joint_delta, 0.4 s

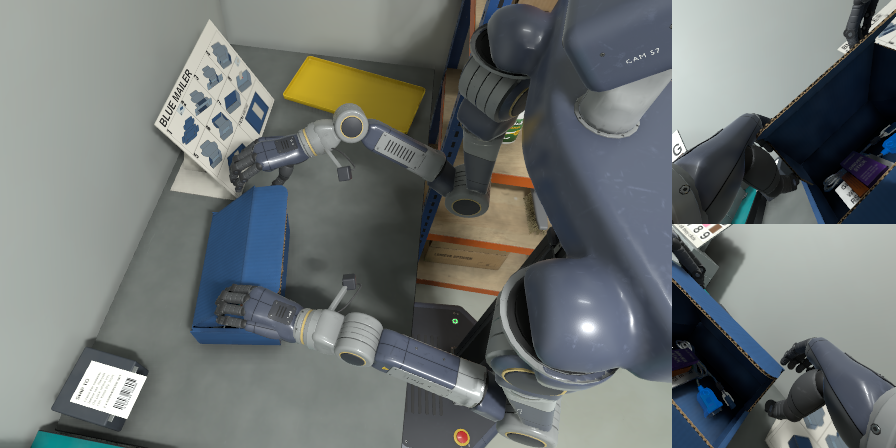R joints -41 -1 50 115 37 -53 -38, 507 -161 985, 52 17 -84, 76 35 55, 59, tips 17 9 125, 21 83 125, 4 84 125, -13 85 121, -28 87 110. L joints -16 -14 1 113 -5 -20 1, 490 96 956, 66 -11 -74, -71 22 -67, 53, tips 14 -15 124, 21 -85 125, 4 -81 125, -12 -78 122, -27 -80 109. Torso joints 635. Base. Camera 302 390 1760, 3 -52 -85, -100 -8 1

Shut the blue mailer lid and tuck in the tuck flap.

R612829421490188034541501t499500500i500501500m500500500r500500500l500500500 L500500499503499497501499t501502500i500503500m500502500r500502500l500501500 T498
